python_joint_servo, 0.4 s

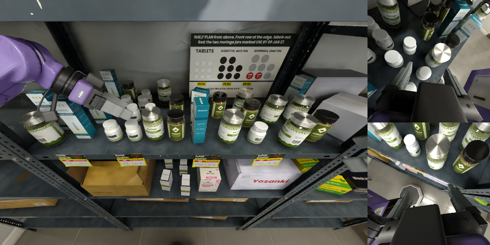R joints 149 102 92 120 3 -151 62, 302 -394 1323, 44 30 -85, 57 -82 0, 94. L joints 138 68 77 108 -18 -89 18, 450 183 1339, 25 -65 -72, -83 -52 18, 82. Torso joints 825. Base. Head 0 40. Camera 135 0 1551, 77 0 -64, 0 -100 0
right.servo_j([2.600, 1.778, 1.608, 2.102, 0.051, -2.636, 1.089])
right.gripper.move(0.094)
left.servo_j([2.413, 1.190, 1.350, 1.880, -0.322, -1.547, 0.308])
left.gripper.move(0.082)
torso.move(0.825)
base.move(0.000, 0.000, 0.000)
head.move(0.000, 0.698)

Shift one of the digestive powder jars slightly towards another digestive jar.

right.servo_j([2.600, 1.778, 1.607, 2.101, 0.050, -2.634, 1.087])
left.servo_j([2.285, 0.897, 1.369, 1.633, -0.268, -1.419, 0.096])
